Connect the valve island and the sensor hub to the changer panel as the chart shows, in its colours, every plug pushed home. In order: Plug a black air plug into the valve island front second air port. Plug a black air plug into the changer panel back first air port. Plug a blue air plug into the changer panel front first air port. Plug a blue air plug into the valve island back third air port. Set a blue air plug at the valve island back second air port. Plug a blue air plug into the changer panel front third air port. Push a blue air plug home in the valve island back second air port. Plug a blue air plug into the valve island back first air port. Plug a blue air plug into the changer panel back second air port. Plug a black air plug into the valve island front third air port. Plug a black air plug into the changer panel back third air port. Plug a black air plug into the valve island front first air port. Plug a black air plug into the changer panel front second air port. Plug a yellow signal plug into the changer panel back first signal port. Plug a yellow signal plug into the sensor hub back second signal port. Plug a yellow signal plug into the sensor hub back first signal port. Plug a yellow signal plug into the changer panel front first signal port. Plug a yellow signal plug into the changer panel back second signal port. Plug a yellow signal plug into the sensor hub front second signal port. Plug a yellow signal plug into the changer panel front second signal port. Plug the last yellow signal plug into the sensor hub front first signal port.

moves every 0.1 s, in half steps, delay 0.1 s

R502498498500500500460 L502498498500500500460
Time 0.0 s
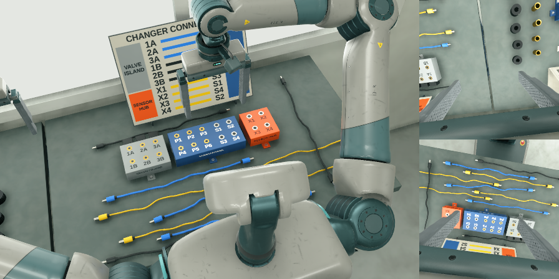C553 R499685411500600500405500469128e581634426 L366700404500600500405500469128e361648320

R502500500500502500460 L503500504504504503460
R503504504502504500460 L506506513511508510460
R503512510504508499500 L510516530524518519460
R503522521506514499500 L515528551538530533460
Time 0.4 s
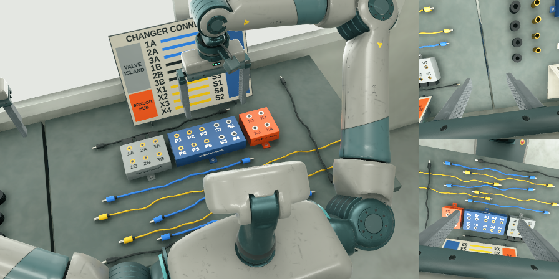C553 R499686411500600500404500470127e581634426 L366701405498600503404498472061e361649320

R504534531508522497460 L520538573551540543475
R502546543511530495460 L526546592562550551500e480538469
R502558557515538494460 L535546604568554551500
R503570567517546492476 L546544609572560550500
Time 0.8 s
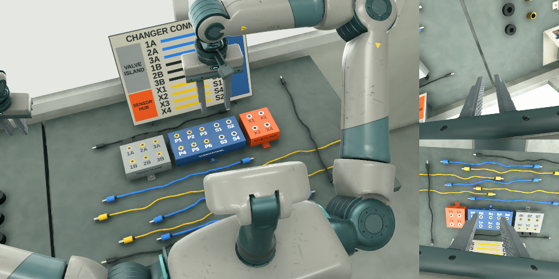C553 R499691416502600505402503483035e581635427 L368708417478592531403480490023e358653316

R502582577519552492500e478514511 L560536609573562546500
R503592585523560491500 L572528607573566542500
R504602593525564491500 L583520600569570540500
R503610599528568490500 L591514589567574539500
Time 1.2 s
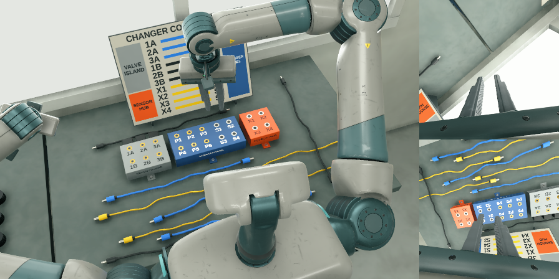C553 R499705429510599513401508513024e577637429 L376714435474566571411455509023e354662312

R504616605528570490500 L593510575561578544500
R504618605528572490500e428546525 L593508561556582550500
R504616603528570490500 L587512544549582557500
R503612597528566490500 L581518531542582562500
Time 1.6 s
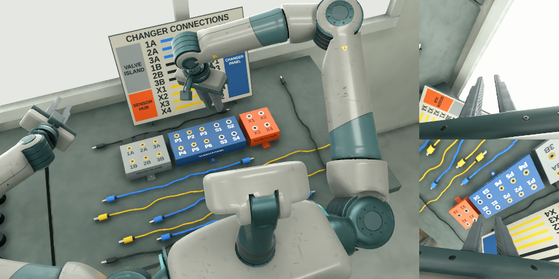C553 R499723446523595520414510551024e568643432 L390716448497535594433430524023e351676312

R502604587525560491500 L570528518537580570500
R503596579523556491500 L561536510530578575500
R503584571521550493500 L550542503526576578500
R504574561519542494500 L541544497524576580500
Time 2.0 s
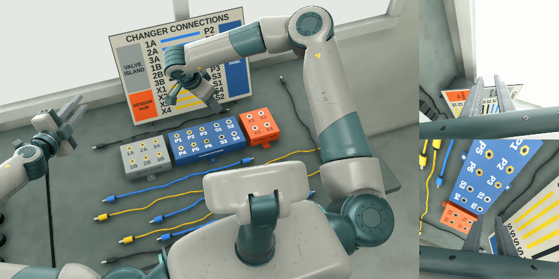C553 R498740460536591522437506577024e557652436 L401720452529521594477407528023e350685312

R504558549515534496500 L531544492521574582500
R503544537512526498500 L524544485519574581500
R503528525508516497500 L519540480519574581500e508508547
L513536478518576579500
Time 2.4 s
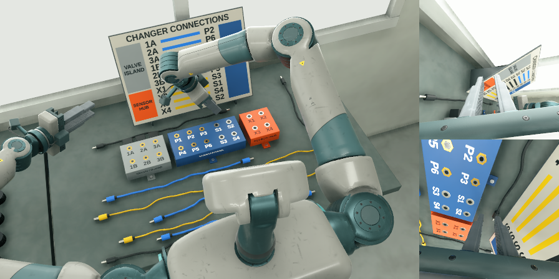C553 R499750468543588521453501588024e549660437 L406727451553530579530406516023e350688316

L510532473516578579500
L508528471514580577500
L506522469512582574500
R502498498 L505520466511584572500
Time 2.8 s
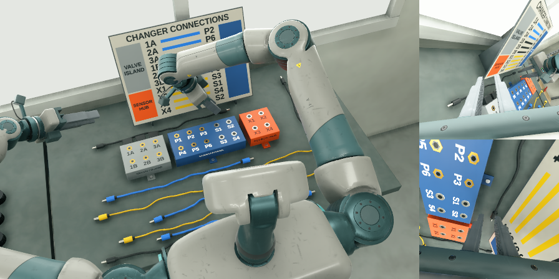C553 R498751469544587522455500589024e547662437 L407733447566550556568428486023e352687324

L503520464507584572500
L503518464503586571500e540444592
L501522466496586572500
L498524467492584574500
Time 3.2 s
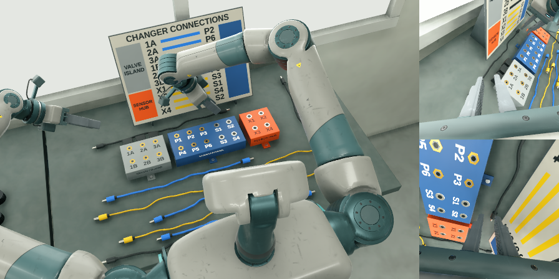C553 R498751469544587522455500589024e547662437 L407736442563571532576454454023e356681336

L495530475488580577500
L492536481483576580500
L489542492483572584500e589440617
L487548504482568586500e599444616
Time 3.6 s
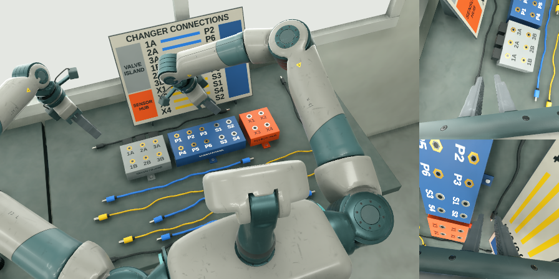C553 R498751469544587522455500589024e547662437 L406742438531595501558482421023e365671352

L488550515487560585500
L491548523492552578500
L495538524496540562500
L500526518500528544500
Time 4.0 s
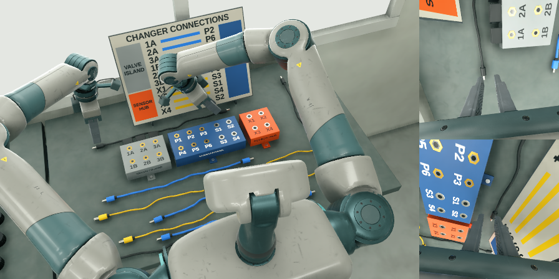C553 R499751469543587522455500589024e547662437 L404750440485598490534496406023e379664369

L501514510500518528500
L501506504
hold
hold
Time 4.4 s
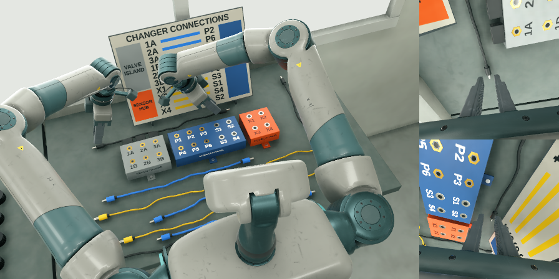C553 R498751469543587522455500589024e547662437 L404753442470595492524500403023e387662376

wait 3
L504498497
R504496497
hold
hold
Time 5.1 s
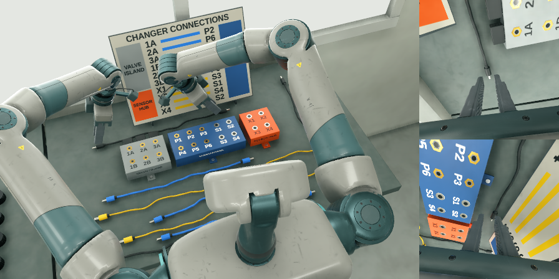C553 R499751469543587522455500589024e547662437 L404753443469595492524500403023e387662376

R502498498
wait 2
L502502498499496508500
L502510500496492516500
L502524500493488525500
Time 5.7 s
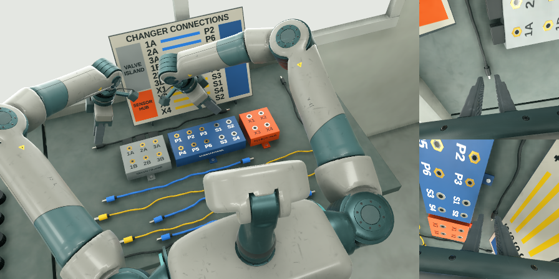C553 R499751469543587522455500589024e548662437 L404753442467594492525500403023e387662376

L500536502492486527500
L500544500495490524500
L498542500
L498534498
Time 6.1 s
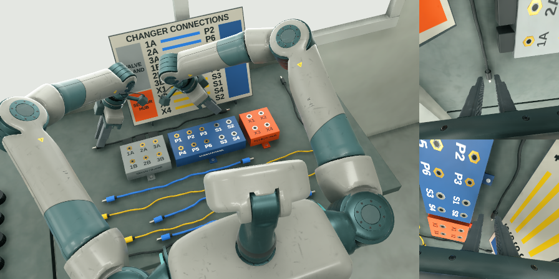C553 R499751469543587522455500589024e548662437 L404758443457589486531500405023e395665383

L500524498500500502500
hold
L502506498
hold
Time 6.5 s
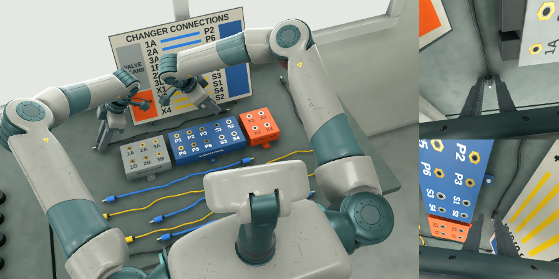C553 R499751469543587522455500589024e548662437 L404763443455588485532500405023e396668385

L500500498500500500476
hold
hold
hold
hold
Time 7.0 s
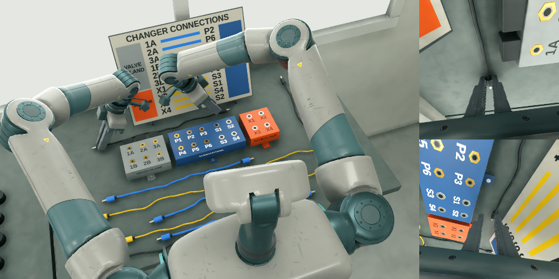C553 R499751469543587522455500589024e548662437 L404764443455588485531500405013e396668386

hold
L502496498
R504496499500500502500 L502488498
R510494499497500506500 L502474498
R520490503495500509500 L502448498e505472495
R528488504492500513500 L503422496e505458491
R534488505490500515500 L511402495500496502500e512448489
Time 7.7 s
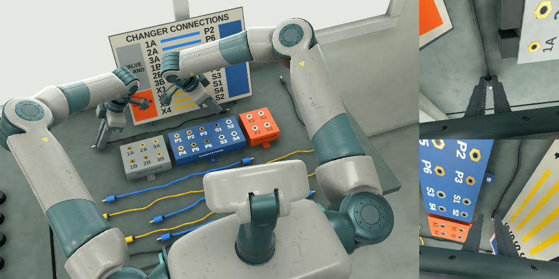C553 R500750469542589521455500589024e550661438 L404761443455588485531500405013e396666385

R536490505488500517500 L521392491500494502500e515446490
R535496507486500516500 L540394485500490502500e525446495
R533500508484502516500 L558402477500484502500e533448498
R529506508482504512500 L573414467500480502500
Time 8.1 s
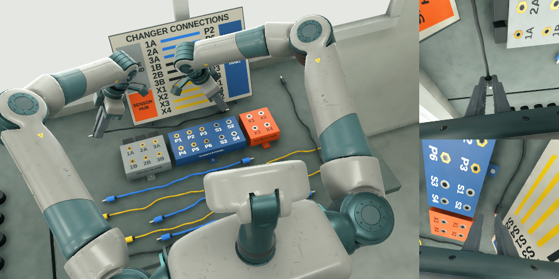C553 R504749470535592516454502589024e561661439 L405747442455588484533500406013e397657382

R525508509485506510500 L584426461500474500500
R521510509485506508500 L591438452500472498500
R515510508487506506500 L593450442501468496500
R503506504492506503500 L590458429501466496500
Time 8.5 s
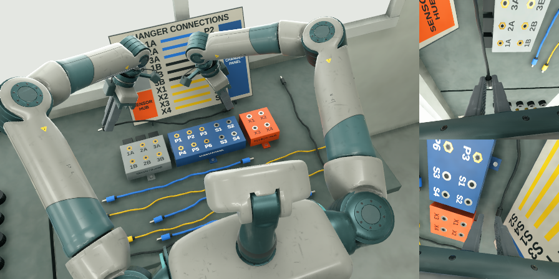C553 R509750472528596506456508590024e568664440 L419733437457588479545501411013e403649382

R486502498496504497500 L580466418498464498500
R461496491505500491500e438496496 L547470405498468500500e493470479
R438494484514498486500 L512474399496474499500e473470464
R424494478521496481500 L469476403498482500500
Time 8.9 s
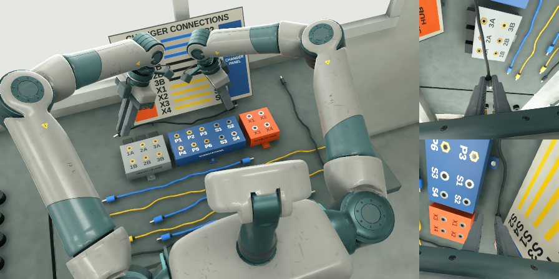C553 R509751473528596501459511590024e565665441 L431727427461588473559501419013e405644381

R421496473523494481500 L441476411
R427498474523494481500 L430478424
R437500473522494485500 L436480437498498500500
R455500478518494486500 L452484453
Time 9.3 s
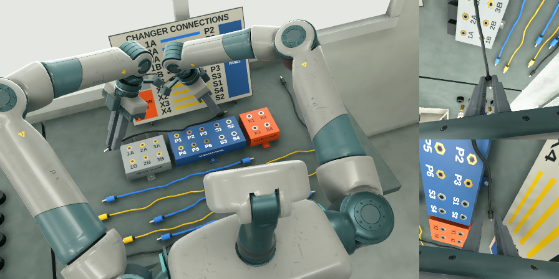C553 R497751470537592511457506590024e549663438 L427723412464588469566500425013e395639371

R470500482513496492500 L468488467
R483500490
hold
hold
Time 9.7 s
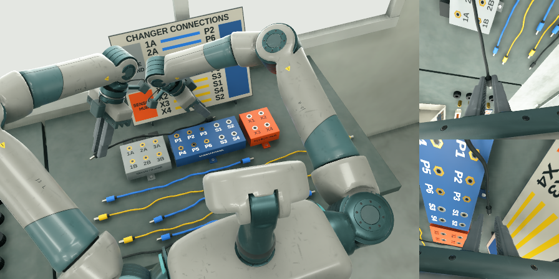C553 R490751466543588521455500589024e539663435 L419721405465588468567500426013e389639364

hold
hold
R508500501493494505500
R512504502487490510500
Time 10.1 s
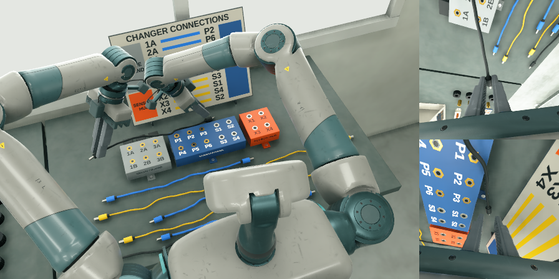C553 R489751466543588522455500589024e539663435 L418721405465588468567500426013e389639364

R516510504478484517500 L502498498
R516516502473480523500
R514526500471476524500
R510534499471476522500
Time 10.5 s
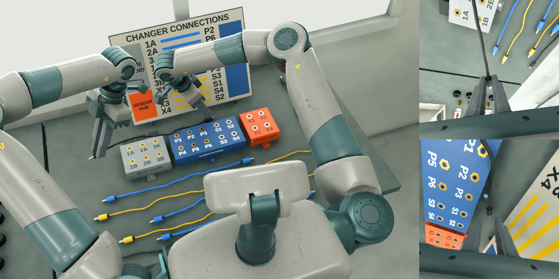C553 R491753467535592516449505586024e546664438 L418721405465588468567500426013e389639364

R506542497479484517500
R504544497
R503538496495496505500
R503528496
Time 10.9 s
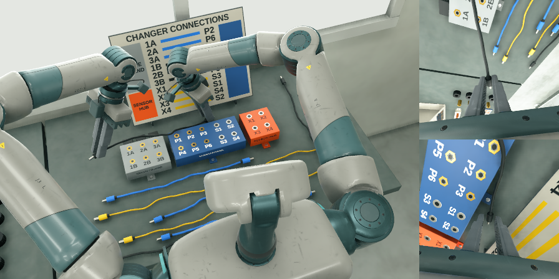C553 R492760467524597506439510579024e555670441 L419721405465588468567500426013e389639364

R500514498
R502508498500500500476
hold
hold
